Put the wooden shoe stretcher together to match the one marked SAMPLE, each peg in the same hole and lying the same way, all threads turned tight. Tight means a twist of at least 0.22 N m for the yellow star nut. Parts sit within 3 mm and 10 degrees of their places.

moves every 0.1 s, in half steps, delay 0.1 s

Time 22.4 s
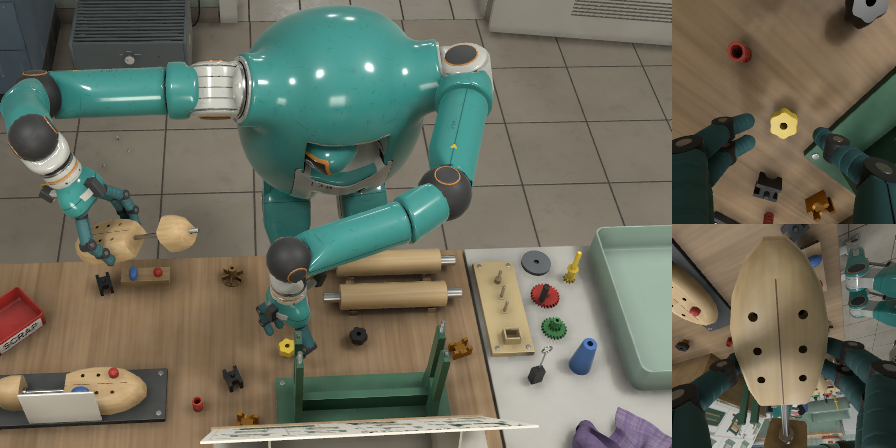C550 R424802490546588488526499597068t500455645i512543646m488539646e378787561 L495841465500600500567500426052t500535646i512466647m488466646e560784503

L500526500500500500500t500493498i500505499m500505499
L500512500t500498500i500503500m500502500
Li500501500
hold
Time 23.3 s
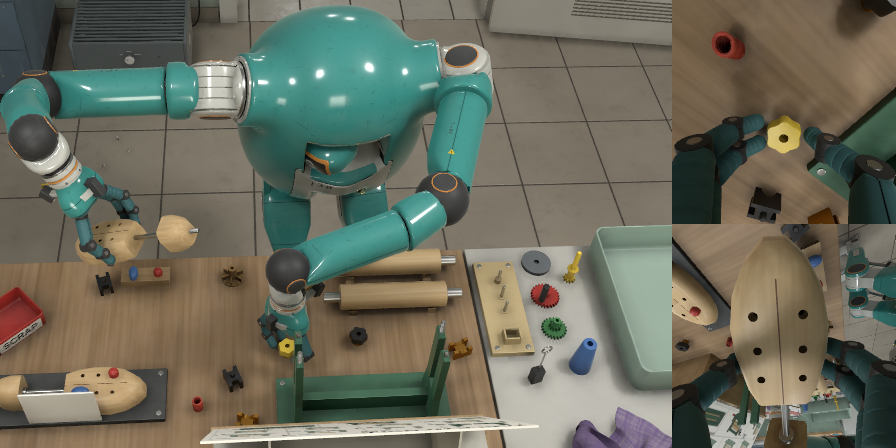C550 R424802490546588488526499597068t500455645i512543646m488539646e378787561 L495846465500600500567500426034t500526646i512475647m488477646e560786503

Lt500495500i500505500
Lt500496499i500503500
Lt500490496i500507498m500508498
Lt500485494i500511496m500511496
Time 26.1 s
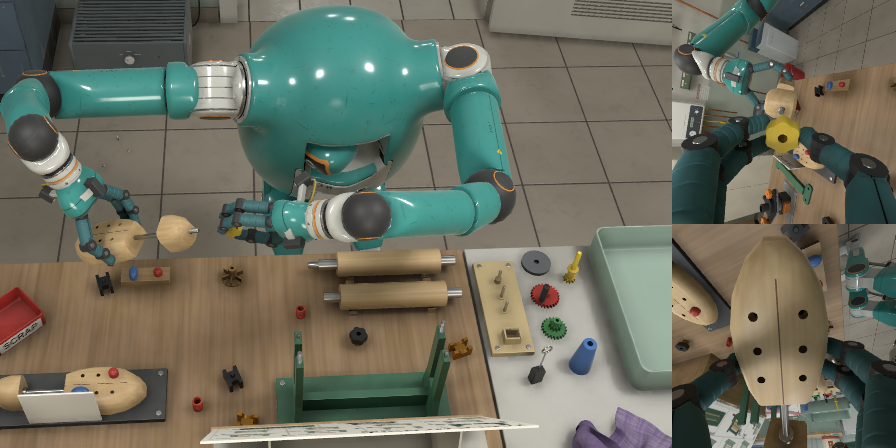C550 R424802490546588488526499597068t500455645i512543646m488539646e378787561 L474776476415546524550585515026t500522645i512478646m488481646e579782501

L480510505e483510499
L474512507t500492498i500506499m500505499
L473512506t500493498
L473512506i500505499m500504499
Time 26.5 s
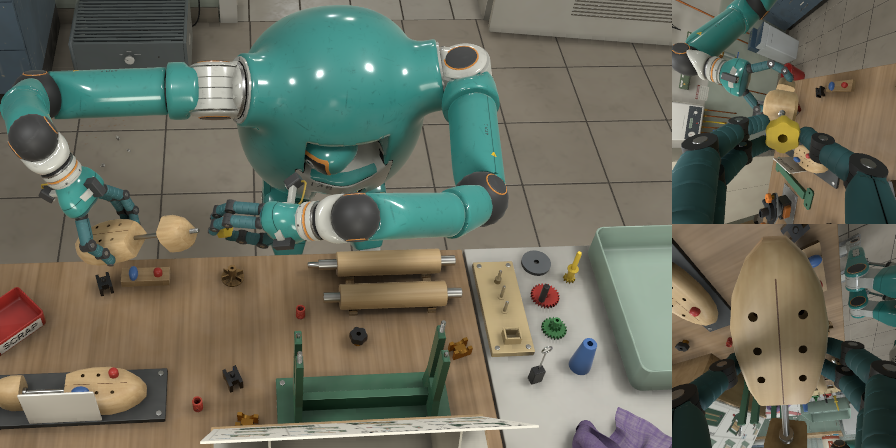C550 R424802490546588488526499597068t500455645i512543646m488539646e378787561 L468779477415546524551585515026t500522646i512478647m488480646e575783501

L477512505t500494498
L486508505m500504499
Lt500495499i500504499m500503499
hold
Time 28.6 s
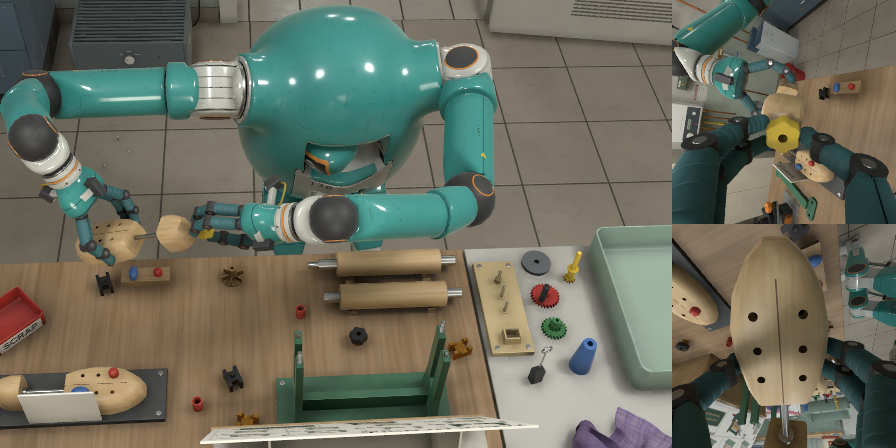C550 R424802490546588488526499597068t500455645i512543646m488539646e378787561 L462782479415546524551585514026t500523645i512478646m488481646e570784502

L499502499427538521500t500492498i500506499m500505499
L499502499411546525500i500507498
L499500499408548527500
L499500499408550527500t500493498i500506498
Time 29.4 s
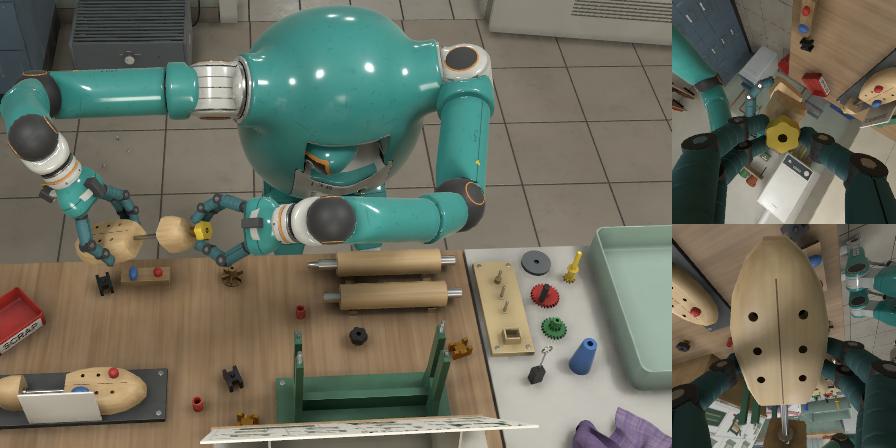C550 R424803490546588488527499596068t500455645i512543646m488538646e378787561 L461781479415546525494537407026t500522645i512478647m488481646e566789502

L499498501405548527500
L499498501407548526500
L499498501408548527500
R501498501 L499500501408550527500i500504499
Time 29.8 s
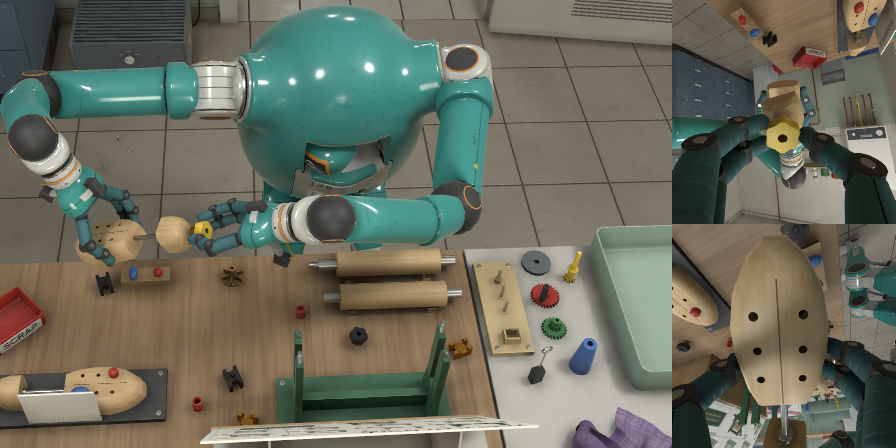C550 R424802490546588488527499596068t500455645i512542646m488538646e378787561 L461781479415546524458467415026t500522646i512478647m488480647e565791502

L499498501408548527500t500496499m500503499
L499498501407548526500
L499500501407548526500
L500500503408550527500
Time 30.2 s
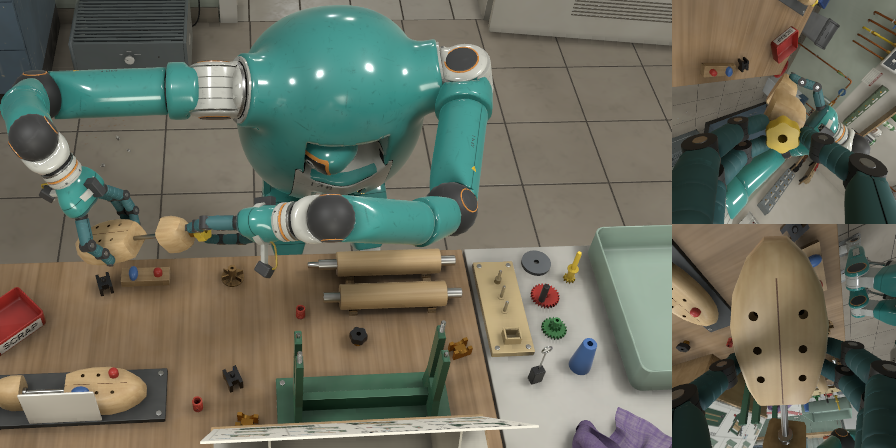C550 R424802490546588488527499596068t500455645i512542646m488538646e378787561 L461781479415547524448418475026t500522646i512478647m488480646e564792503

L500502503408550527500
L500502500408548527500e491514502
L500500500408548527500
L500500503408550527500
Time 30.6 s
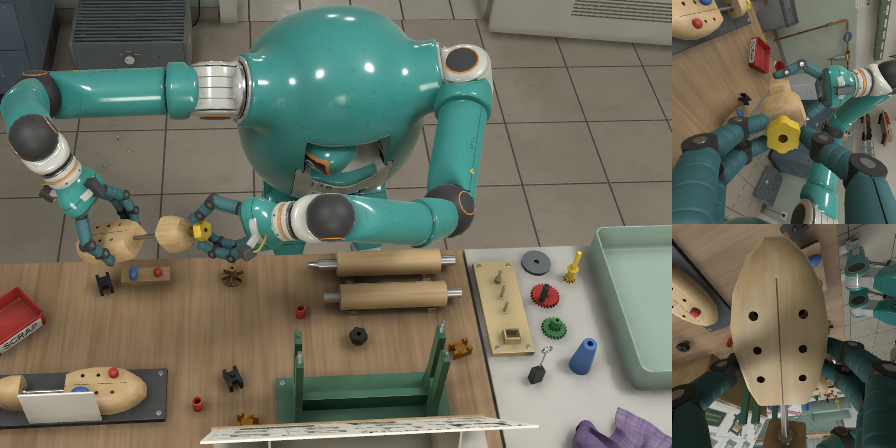C550 R424803490546588488527499596068t500455645i512542647m488538646e378787561 L461781479415546524470419550026t500523646i512478647m488480646e563794503

L500500503408550527500
L500504500408548527500t500496499i500503500m500502500
L500504500407548529500
L500502500407550529500i500503499
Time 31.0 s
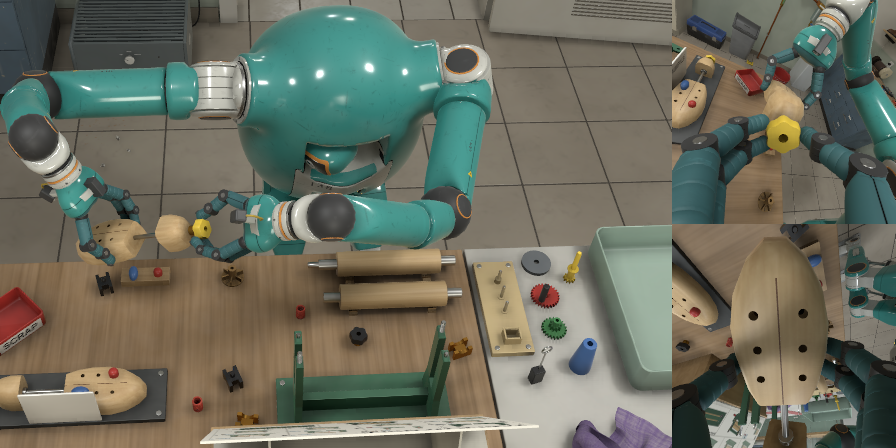C550 R424802491546588488527499596068t500455645i512542647m488538646e378787561 L461782480415546524510470595027t500523646i512478647m488480646e562796503

L500500500414546525500
L500500500446528515500t500497499
L500500500480510505500m500501500
Li500502500
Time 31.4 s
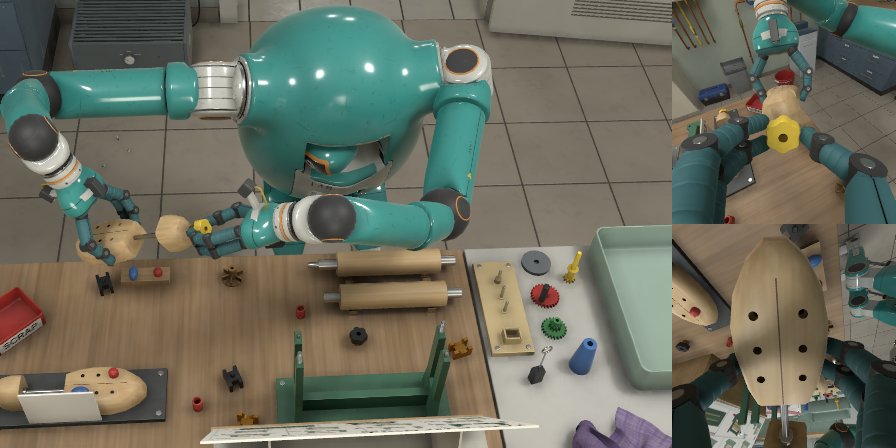C550 R424802491546588488526499596068t500455645i512542647m488538646e378787561 L461782480414546524536521591027t500523646i512478646m488481647e562796503

Lt500496498
Lt500496499
Lt500499500i500501500
Lt500501501i500499500m500499500
Lt500502500i500498500m500498500
Lt500503500i500496500m500496500
Lt500504500i500495500m500495500
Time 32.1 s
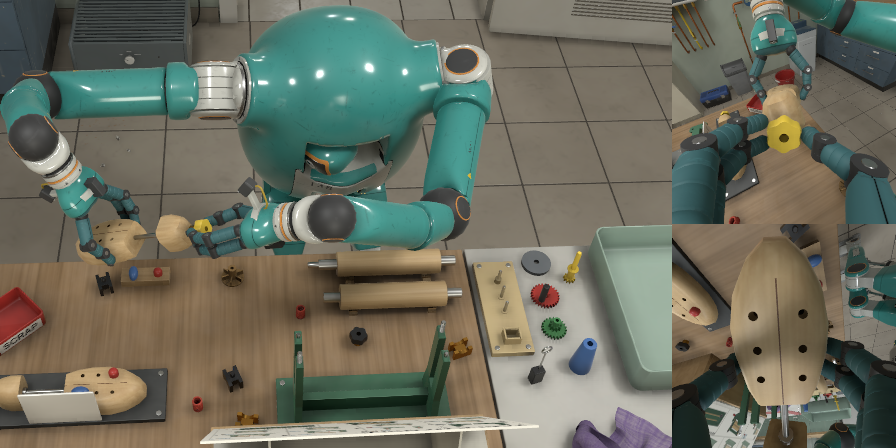C550 R424802491546588488526499596068t500455645i512542646m488538646e378787561 L461782480415546524537521591031t500526646i512476647m488478647e562796503

Lt500507499i500495500m500492500
Lt500505499
Lt500502500
hold
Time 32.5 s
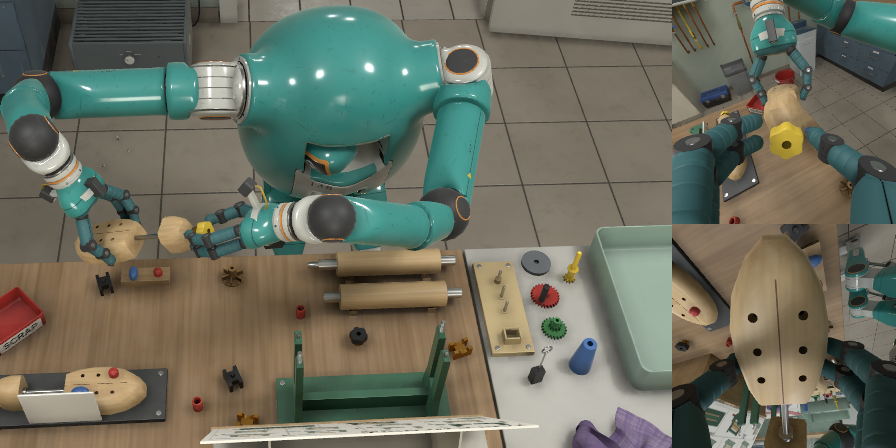C550 R424802491546588488526499597068t500455645i512542646m488539646e378787560 L461782480415546524537521591043t500531646i512471647m488471647e562796503

L501500501506498497500t500499500
L501500501539480489500
L500500500574462480500
L500500500590454477500e500502500
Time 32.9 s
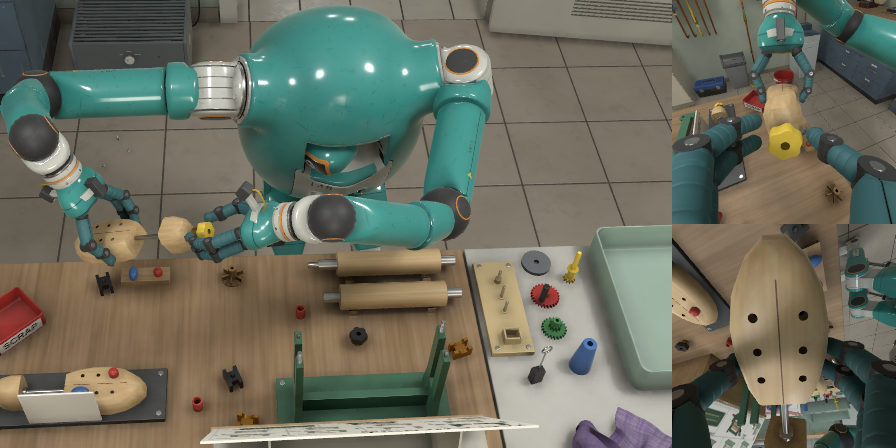C550 R424802491546588488526499597068t500455645i512542646m488539646e378787560 L461782480415546525523491597043t500530646i512471647m488471647e562796503

L500500500592452476500
L500500500593452474500
L501500499593452474500
L501500499595452473500
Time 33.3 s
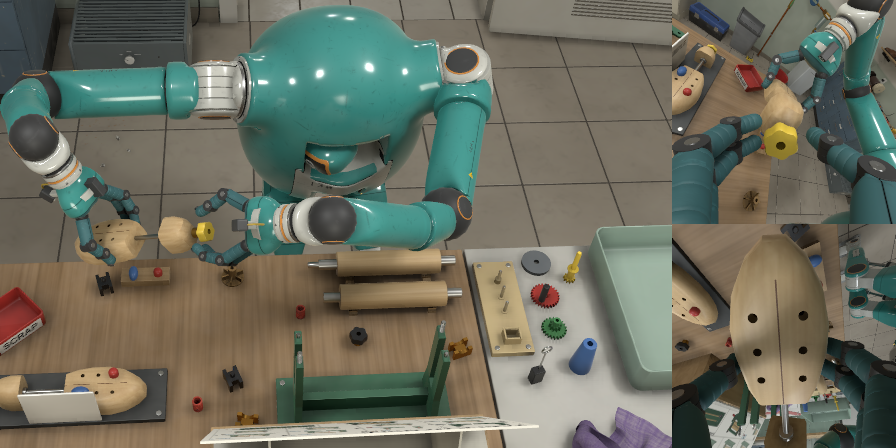C550 R424803491546588488526499597068t500455645i512542646m488539646e378787561 L461782479414545524483430569043t500530646i512471647m488471647e563795503

L500500500595452473500
L499498499592452473500e500496500
L499498499592452473500
L500500500595452473500
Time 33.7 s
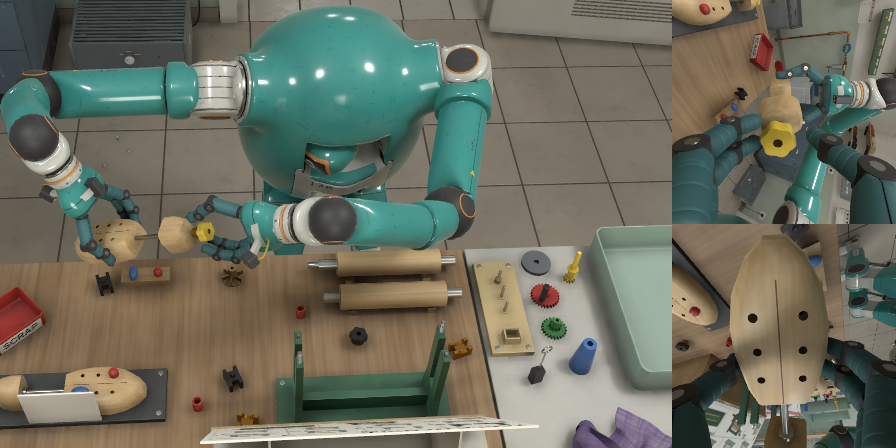C550 R424802491546588488526499597068t500455645i512542646m488539646e378787561 L461781479414545524453411499043t500530646i512471647m488471647e564794503

L501502499595452473500
L501500499595452473500
L501500499592454473500
L500502500592454473500
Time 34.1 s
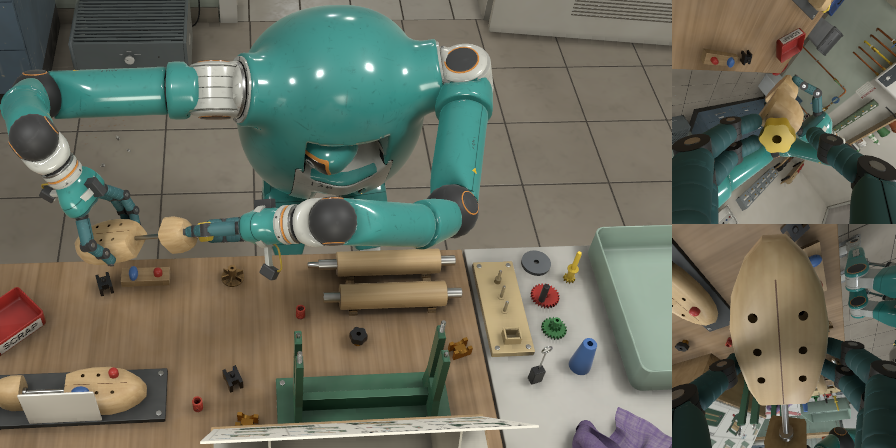C550 R424803491546588488526499597068t500455645i512542646m488539646e378787561 L461782479414545525453448429043t500530646i512471647m488471647e565792503

L500502500592452473500
L500500500593452474500
L503500500595452473500e504496499
L501500501593452471500
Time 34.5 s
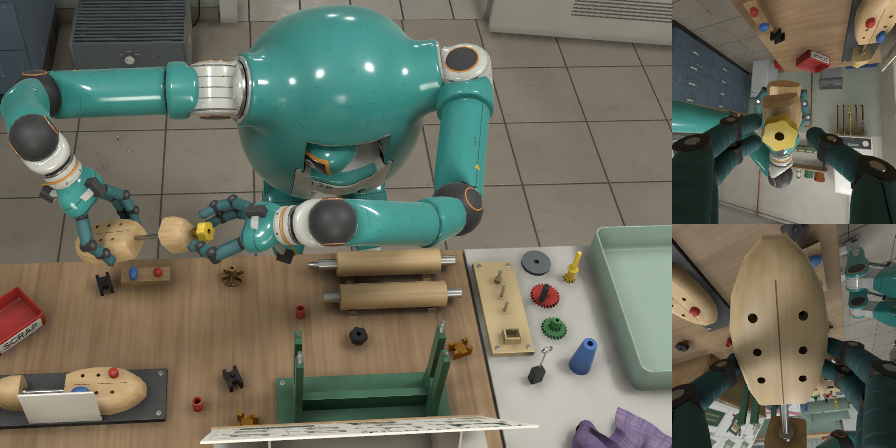C550 R424802491546588488526499597068t500455645i512542646m488539646e378787561 L461782479414544524477508403043t500530646i512471647m488471647e567791502

L500500500592452473500
L501500501593452474500
L501502501593454474500
L501500501593454474500
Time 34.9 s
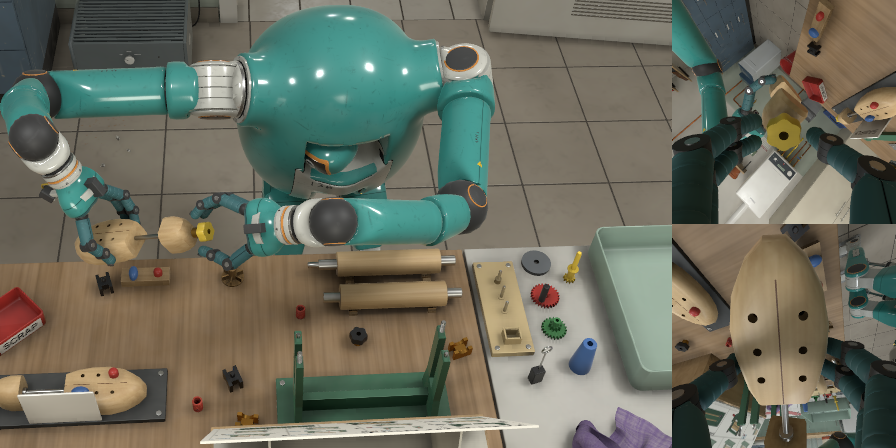C550 R424802491546588488526499597068t500455645i512542646m488539646e378787561 L461782479414545524521575438043t500530646i512471647m488471647e569789502

L501500501593452471500
L501500501593452471500
L500500503587456474500
L500498500554472485500
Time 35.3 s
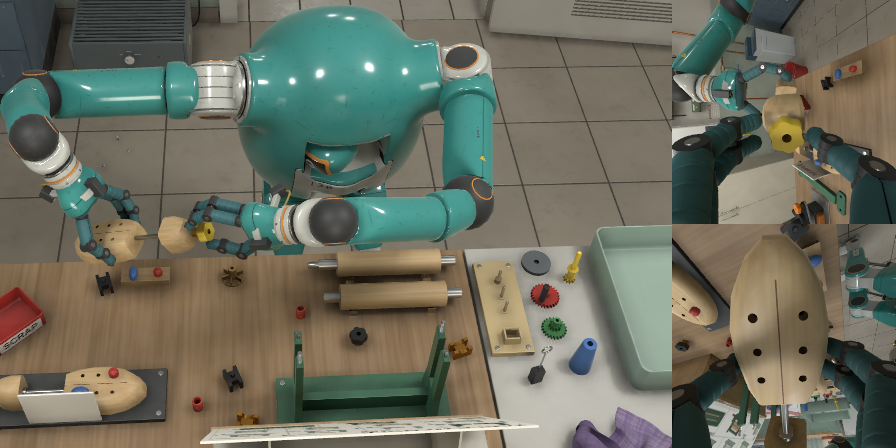C550 R424802491546588488526499597068t500455645i512542646m488539646e378787561 L462782479414545525548587509043t500530646i512471647m488471647e571785502

L500498500520490495500
hold
hold
L503504500t500495500i500505500m500504500
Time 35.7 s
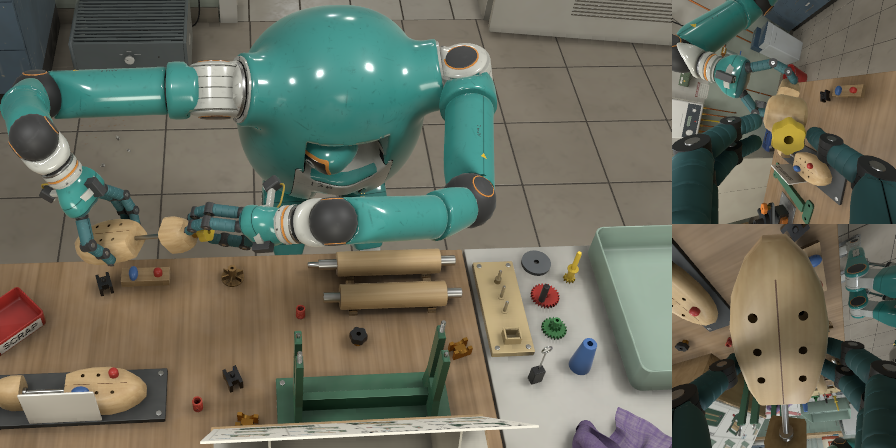C550 R424802491546588488526499597068t500455645i512542646m488539646e378787561 L462782479414545525550585519043t500530646i512471647m488471647e571785502

L504508502500500503500i500506500m500505500
Lt500495500i500506500m500505500
Lt500495500i500505500m500505500
L500500500t500499500i500501500m500501500
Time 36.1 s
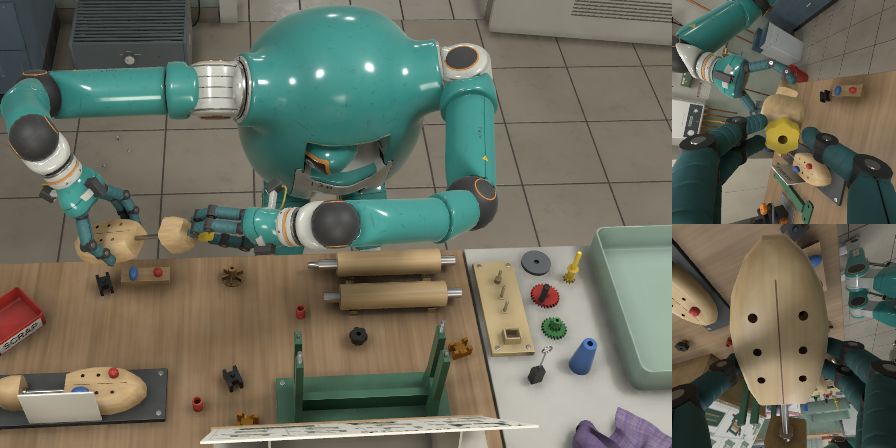C550 R424802490546588488526499597068t500455645i512542646m488538646e378787561 L462783479413544525549585519031t500524646i512477647m488476647e572786502

L500500500494504503500t500492497i500507498m500506498
L500500500461520511500t500484494i500513495m500512496e493514501
L501500499425536522500t500480492i500516494m500514495
L501500499410544526500t500483494i500515495
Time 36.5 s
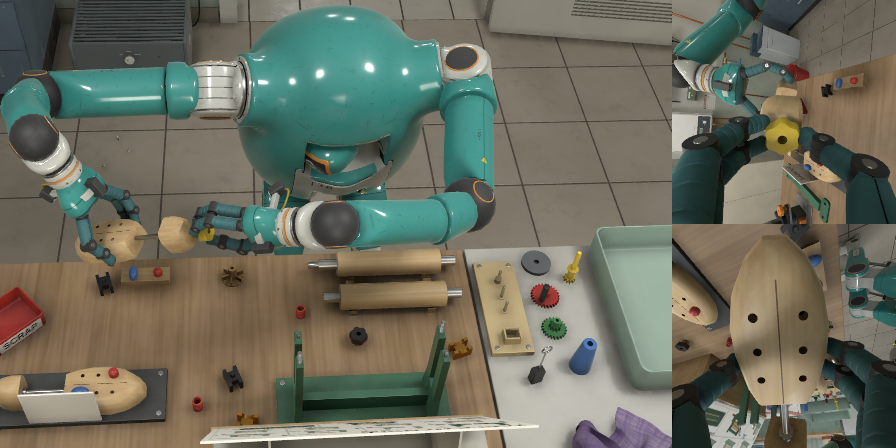C550 R424803491546588488526499597068t500455645i512542646m488539646e378787561 L462783479413544525542590488025t500521645i512479646m488480646e571789502

L501498499405546527500m500511497
L500498500405546527500t500485495
L501500499407546529500i500514496m500510497
L501498499405548527500t500486495i500513496
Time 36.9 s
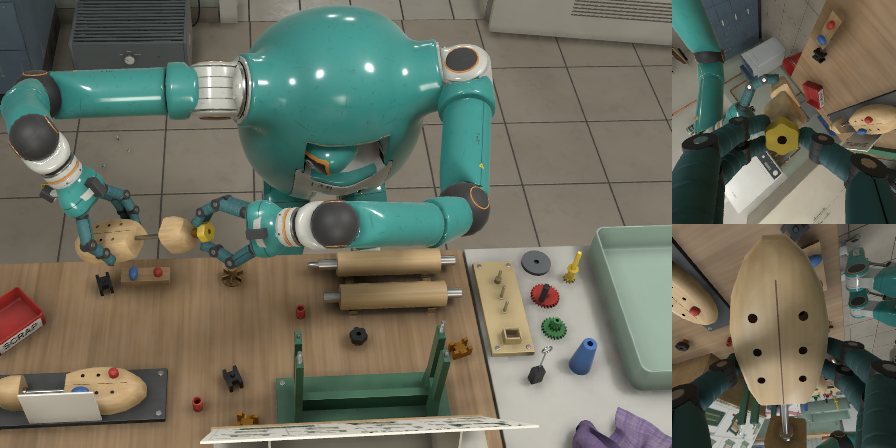C550 R424802490546588488526499597068t500455645i512542646m488539646e378787560 L462783479413543525509562422025t500521645i512479646m488480646e569791502

L500498500405546527500t500487495m500509497
L500498500405546527500t500488496i500512497
L500500500405546527500m500508498
L500498500405546527500i500511497
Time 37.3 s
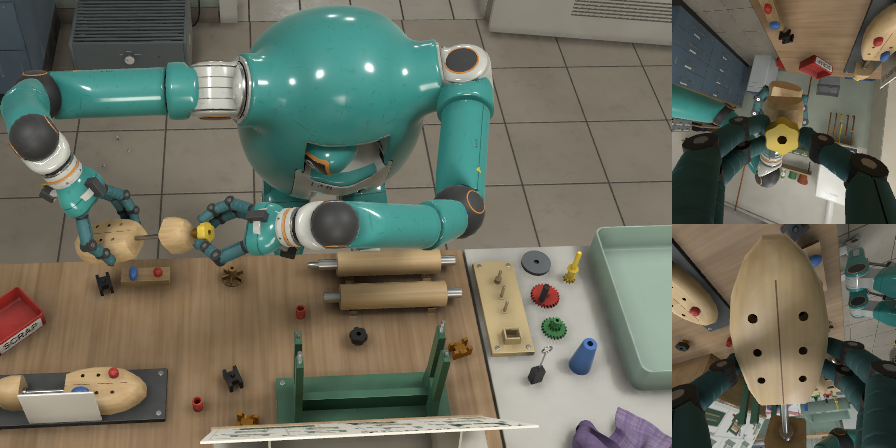C550 R424802490546588488526499596068t500455645i512542646m488538646e378787560 L462783479413544524471495405025t500521645i512479647m488480646e567793502

L500498500407548529500t500489497m500507498
L500498500407548529500t500490497
L501500501405546527500i500510497
L501500501405546527500t500491497i500509497m500506498
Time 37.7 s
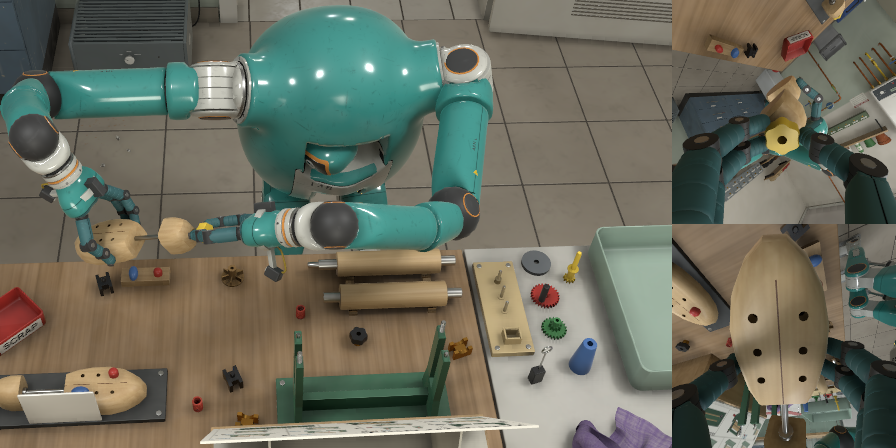C550 R424802490546588488526499596068t500455645i512542646m488538646e378787561 L462783479414544525450432446025t500522645i512479647m488479646e566795503

L501498501405546527500t500492497m500505498
L500498500407546529500i500508497
L500500500405546527500
L503500500405546527500t500491497i500508498
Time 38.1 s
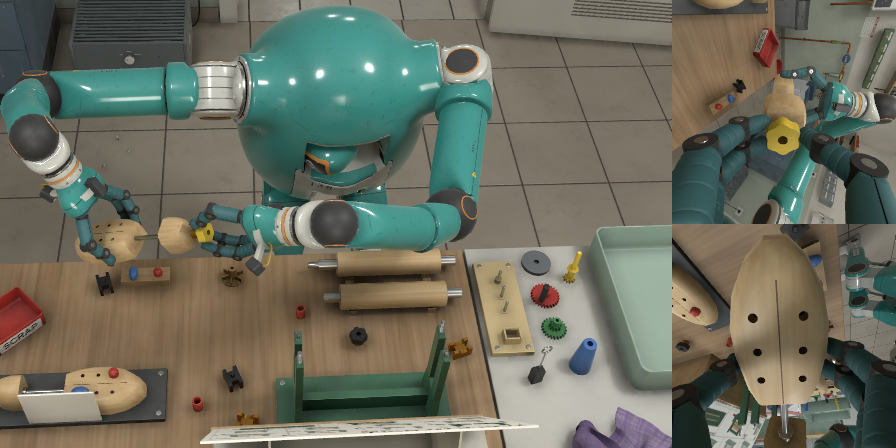C550 R424802490546588488527499596068t500455645i512542646m488538646e378787561 L462783479414544525461411522026t500522645i512479646m488480646e565796503

L503500500407546529500t500489496i500510497m500507498e491512502
L501500499408546527500t500488496
L500500500405546527500i500511497m500508498
L501500501405546527500
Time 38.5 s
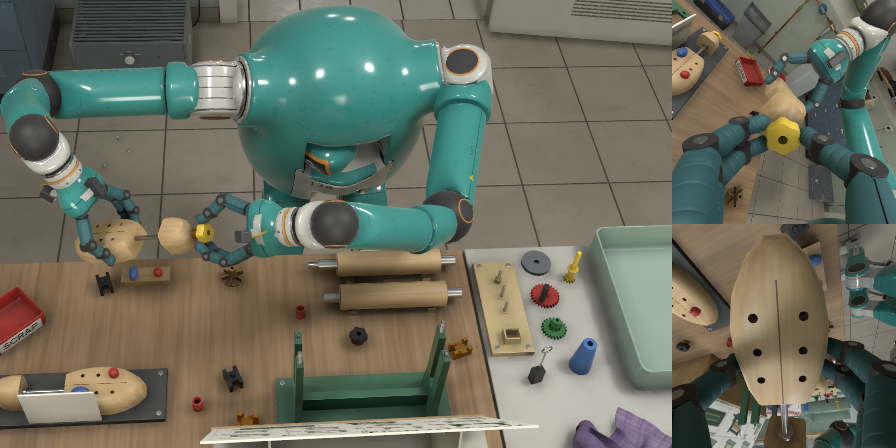C550 R424802490546588488527499596068t500455645i512542646m488538646e378787561 L462783479413544525496445583025t500522645i512479646m488480646e563798504

L503500500405548527500
L503500500405548527500
L501500499413544526500
L501500499447526516500t500489496i500509497m500506498
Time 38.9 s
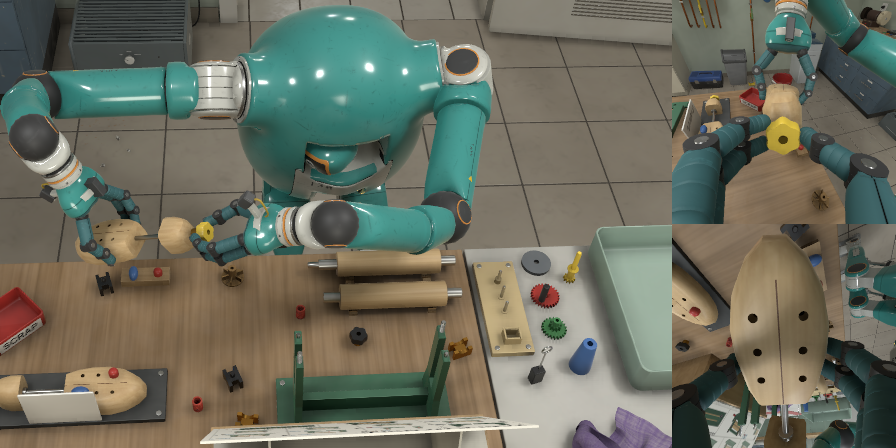C550 R424802490546588488526499596068t500455645i512542646m488538646e378787561 L462783480414544525533512594025t500522645i512479646m488480646e563799504

L501500499480510505500
L501498501496502501500t500490497
L501498501
hold
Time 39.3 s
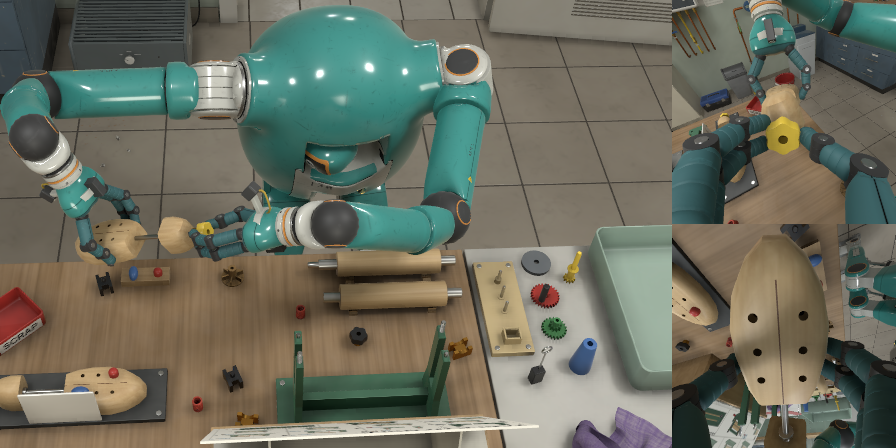C550 R424802490546588488526499596068t500455645i512542646m488538646e378787561 L462783480413543525537521591026t500522645i512479646m488480646e563799504

L501500499t500492498i500507498m500504499
Lt500497499i500502499m500501499
L500500500501500499500t500501500i500499500m500499500
L501500501504498499500t500502500i500498500m500498500
L501500501509496498500t500503500i500497500m500497500
L501500499529486493500t500504500i500496500m500496500
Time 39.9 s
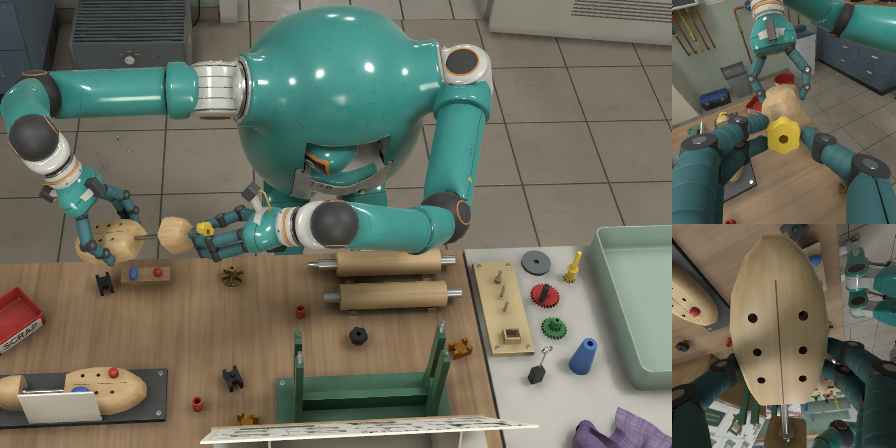C550 R424803491546588488526499596068t500455645i512542646m488538646e378787561 L462783480413544525535518592031t500525646i512477647m488478646e563799504

L500498500553474484500t500504500i500495500m500495500
L500498500573464479500e500500500
L500498500583458475500
L499500501587456474500m500498501
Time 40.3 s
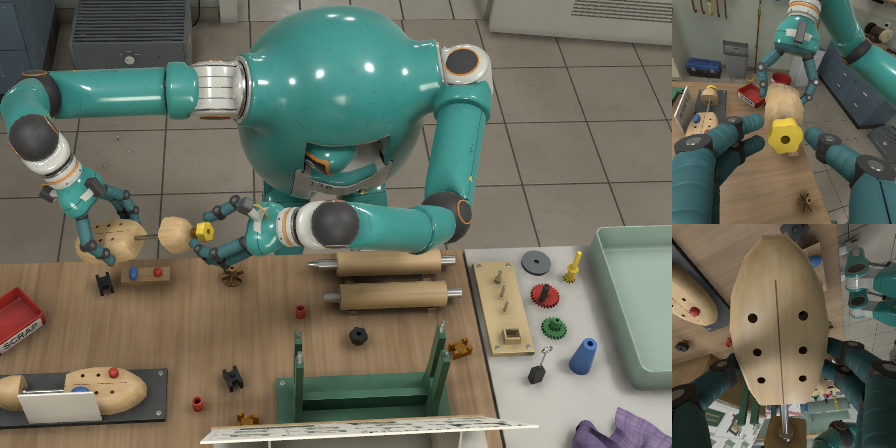C550 R424803491546588488526499597068t500455645i512542646m488538646e378787561 L462783479413544525510466594039t500529646i512472647m488473646e563798504

L499498501589456475500
L500498500589456475500
L501500499589456473500
L500500500590456474500
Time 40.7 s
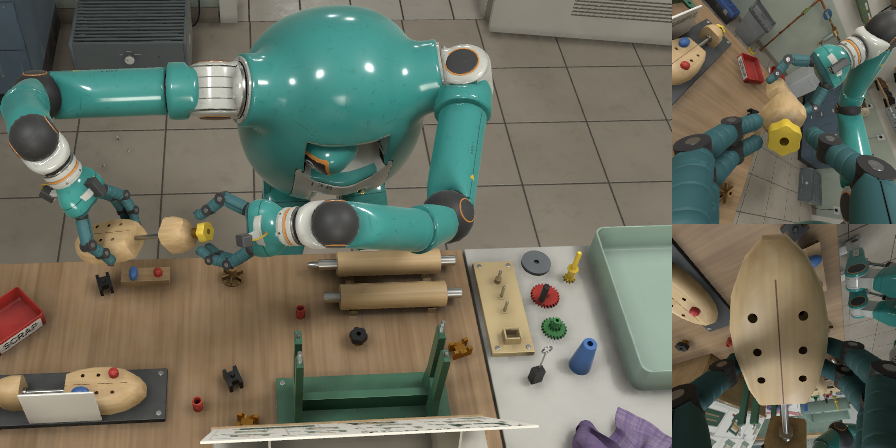C550 R424802491546588488526499597068t500455645i512542646m488538646e378787561 L462783479414544525473418550040t500529646i512472647m488472647e564797503

L500500500589456475500e500500500
L500500500589456475500
L500500500590456474500
L501500499589456473500
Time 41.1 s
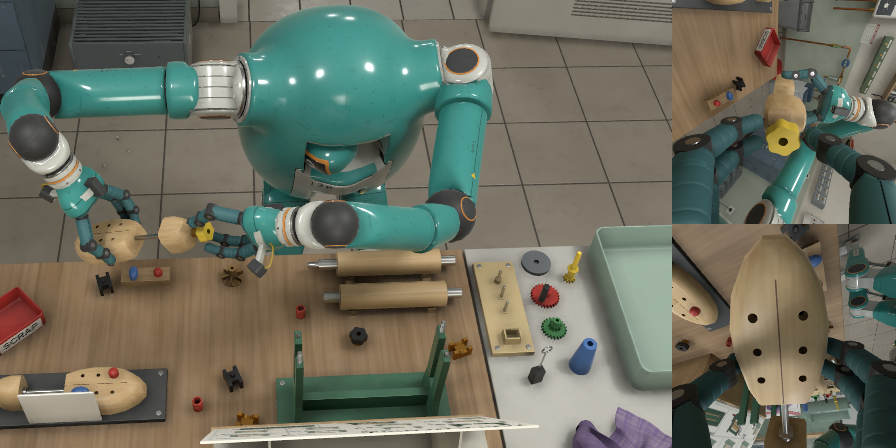C550 R424803490546588488526499597068t500455645i512542646m488538646e378787561 L462783479413543525452415478040t500529646i512472647m488472647e565796503

L501500499589456473500
L500500500589456475500
L499500501590456474500
L500500500589456473500
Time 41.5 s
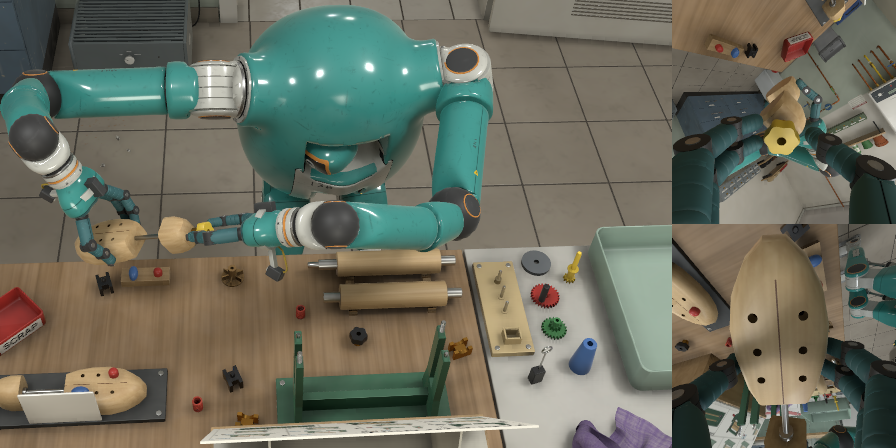C550 R424803491546588488526499597068t500455645i512542646m488538646e378787561 L462783479413543525457461418040t500529646i512472647m488472647e566794503

L501500499587456474500
L501500501589456475500e504498499
L501500501589456475500
L501502501590456474500
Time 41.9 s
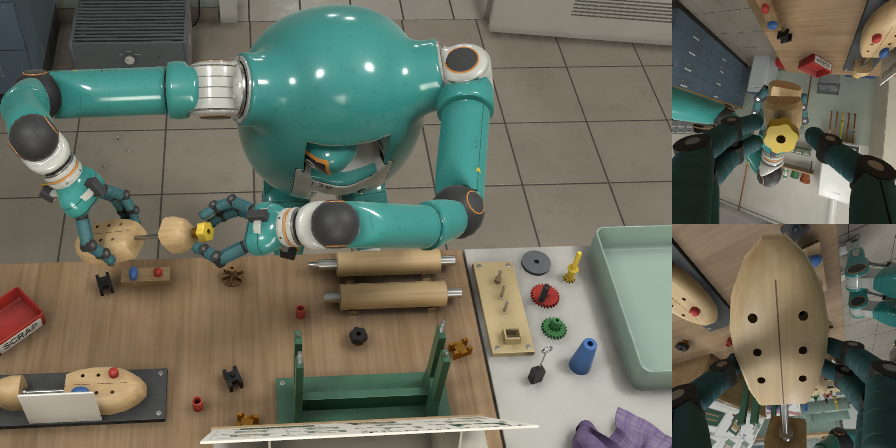C550 R424802491546588488526499597068t500455645i512542646m488538646e378786561 L462783479413543524487528405040t500529646i512472647m488472647e568793502

L500502500590456474500
L500500500590456474500
Ri500476497m500475494 L501500501587456474500
L501500501587456474500
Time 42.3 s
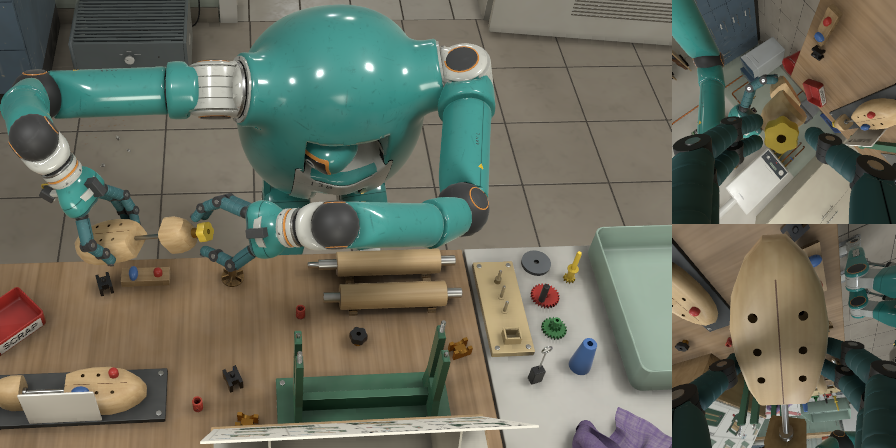C550 R424803490546588488526499597068t500455645i512542646m488538646e378787561 L462783479413544524525580445040t500529646i512472647m488472647e570790502

L501500501589456475500
L501500501590456474500
L500498503583460475500e506490500
L500498500552476485500
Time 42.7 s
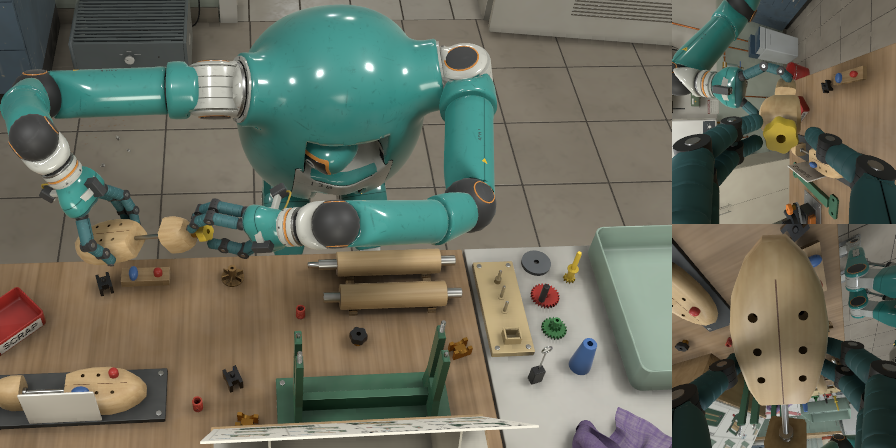C550 R424803491546588488526499597068t500455645i512542647m488538646e378787561 L462783479413544524548587514040t500529646i512472647m488472647e572787502

L500502500520492495500
hold
hold
Lt500495500i500504500m500505500
Li500505500m500506500
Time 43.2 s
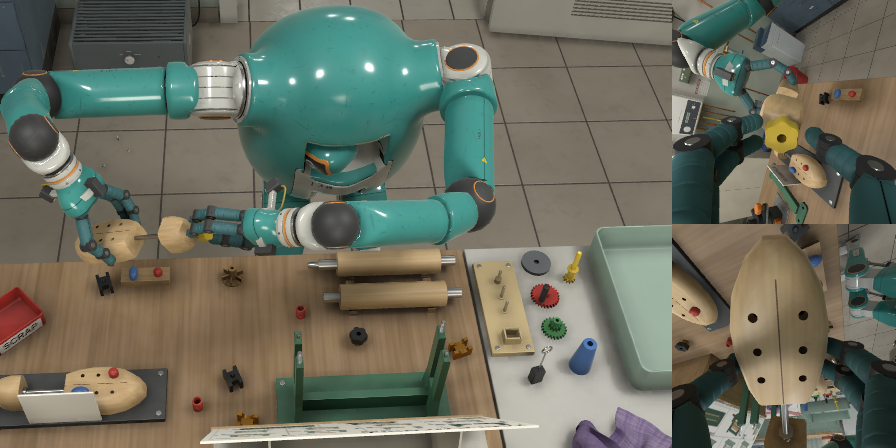C550 R424802491546588488526499597068t500455645i512542647m488538646e378787561 L462783479414543525549584524040t500529646i512472647m488472647e571787502

L500498500t500495500i500505500m500506500
Lt500496500i500505500m500505500
Lt500493498i500505499m500505499
L499500501t500486495i500510497m500510497
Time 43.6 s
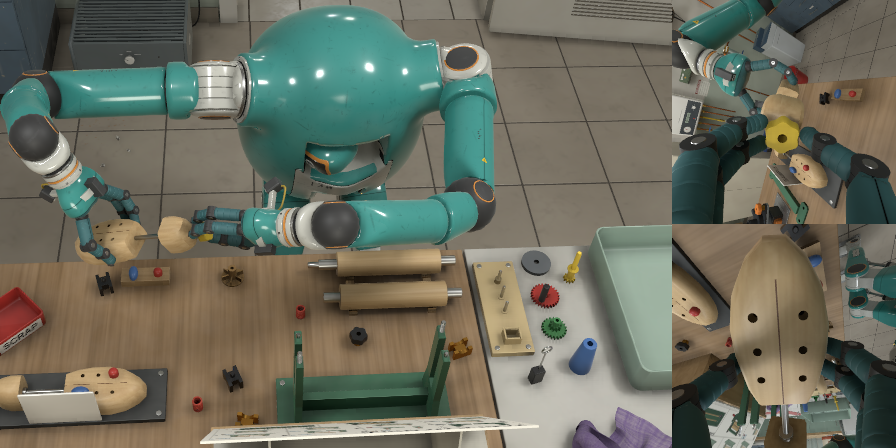C550 R424802491546588488526499597068t500455645i512542647m488538646e378787561 L462783479414543525549584524028t500523646i512478647m488479647e571787502

L500500500493502501500t500483494i500512496m500512496
L500500500461518511500t500487496i500510497m500510497
L499500499425536522500t500488496
L499500499408546527500t500490497m500508498
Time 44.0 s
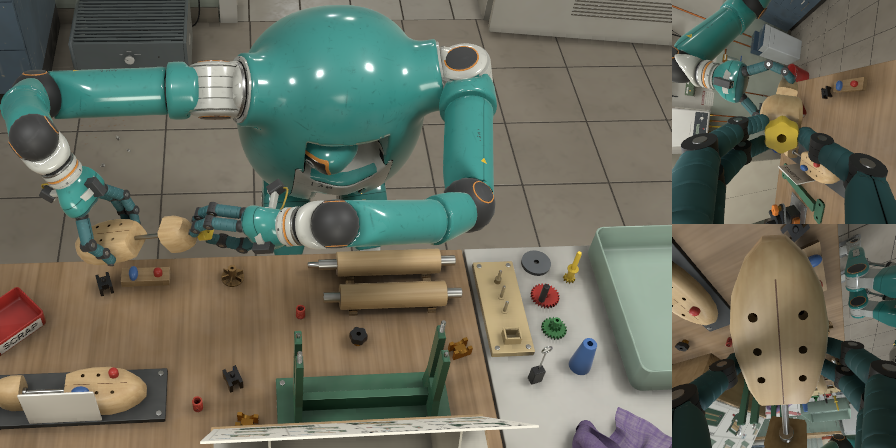C550 R424802491546588488526499597068t500455645i512542647m488538646e378787561 L462783479413544525545589502025t500521645i512478646m488480646e571788502

L500500500404548529500t500491497i500509498m500507498
L500500500405546527500i500508498
L500498500404546529500t500492498i500507498m500506498
L500498500405546527500t500493498
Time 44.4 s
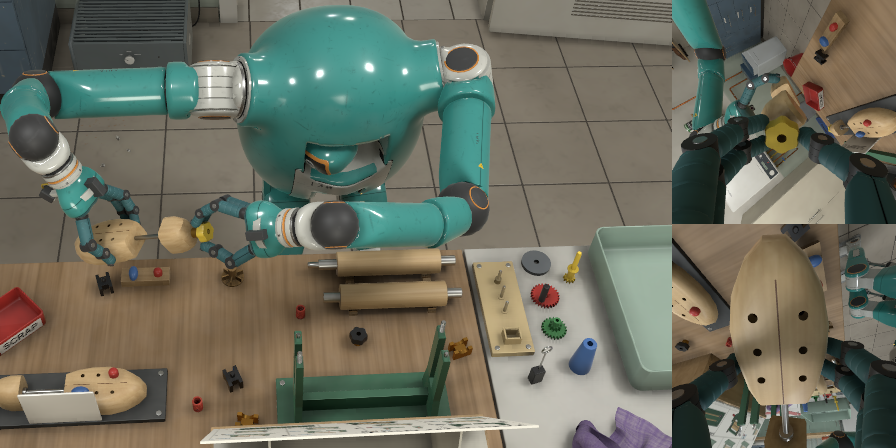C550 R424802491546588488526499597068t500455645i512542647m488538646e378787561 L462783479413543525511564424026t500521645i512478647m488480647e569791502

L500500500405548527500t500494498i500506498m500505498
L499498499405548527500t500495499i500505499m500503499
L500498500404546529500
L500498500404546529500m500504499
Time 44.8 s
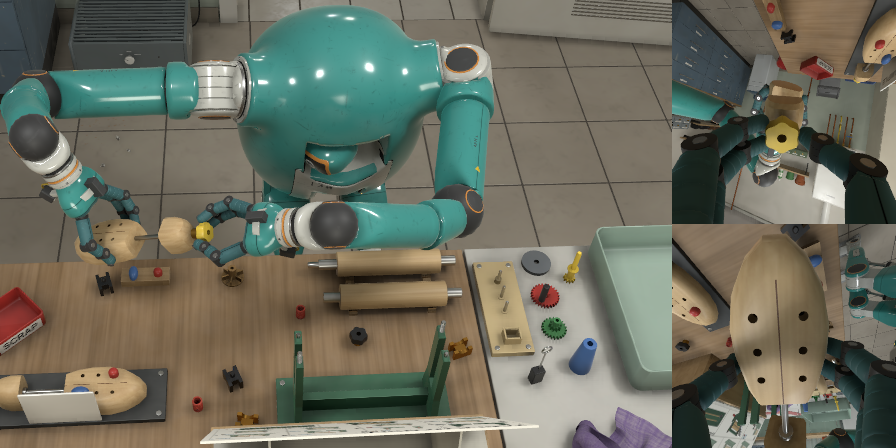C550 R424802490546588488526499596068t500455645i512542647m488538646e378787561 L462783479414544525472498404026t500522646i512478647m488479647e567793502

L500500500405548527500t500494498
L500500500405548527500
L500500500407546529500
L500500500405546530500
